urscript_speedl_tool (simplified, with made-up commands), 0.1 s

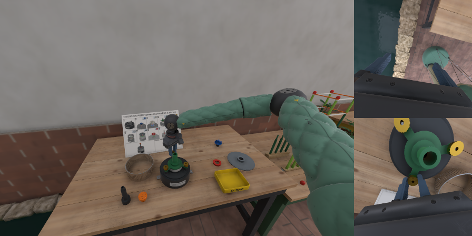R -23 522 587, 0 100 0, -70 0 -72, 25. L -631 299 105, 0 100 0, 98 0 21, 110. Base. Camera 641, 0 44 90, 100 0 0

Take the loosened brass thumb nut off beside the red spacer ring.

right: speedl(in_tool([0.003, -0.005, -0.040, 0.00, 0.00, 0.00]), a=5)
right: rq_move(255)
left: speedl(in_tool([0.000, 0.000, 0.000, 0.00, 0.00, 0.00]), a=5)
left: rq_move(0)
set_base([0.000, 0.000, 0.00])
